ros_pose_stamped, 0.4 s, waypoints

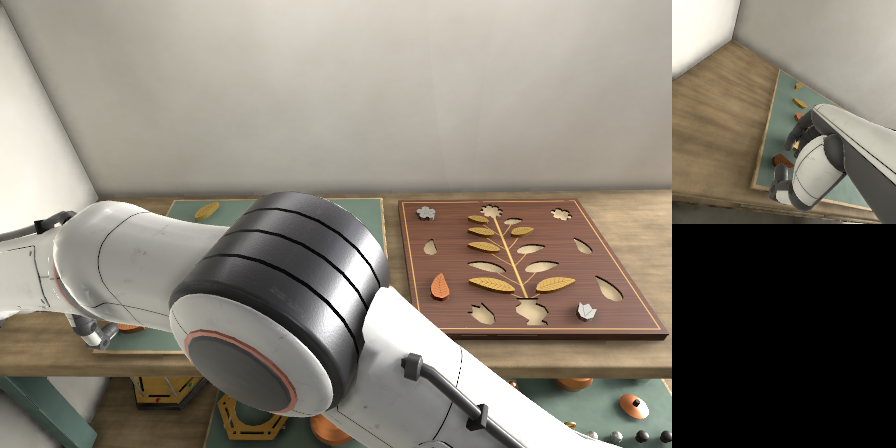R 308 682 25, -1 1 -100, 100 -6 -1, 15, tips 24 41 154, 24 93 157, 9 62 105, -14 57 94, -30 56 84. Base. Camera -35 213 605, 74 19 -65, 22 -97 -4
pose: {position: {x: 0.3082, y: 0.6823, z: 0.0251}, orientation: {x: -0.728, y: -0.686, z: -0.001, w: 0.005}}
gripper: {position: 0.0153}
thumb: {thumb_x: 0.0243, thumb_y: 0.0407, thumb_z: 0.1543}
index: {index_x: 0.0242, index_y: 0.0929, index_z: 0.1567}
middle: {middle_x: 0.0092, middle_y: 0.0617, middle_z: 0.1048}
ring: {ring_x: -0.0141, ring_y: 0.0570, ring_z: 0.0938}
little: {little_x: -0.0302, little_y: 0.0555, little_z: 0.0843}
base: {forward: 0.0000, left: 0.0000, turn_left: 0.000}

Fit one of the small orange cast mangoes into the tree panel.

pose: {position: {x: 0.3088, y: 0.6820, z: 0.0160}, orientation: {x: -0.727, y: -0.687, z: 0.000, w: 0.006}}
gripper: {position: 0.0071}
thumb: {thumb_x: 0.0243, thumb_y: 0.0447, thumb_z: 0.1543}
index: {index_x: 0.0248, index_y: 0.0848, index_z: 0.1563}
middle: {middle_x: 0.0092, middle_y: 0.0615, middle_z: 0.1046}
ring: {ring_x: -0.0141, ring_y: 0.0570, ring_z: 0.0937}
little: {little_x: -0.0298, little_y: 0.0555, little_z: 0.0845}
base: {forward: -0.0001, left: 0.0001, turn_left: 0.000}
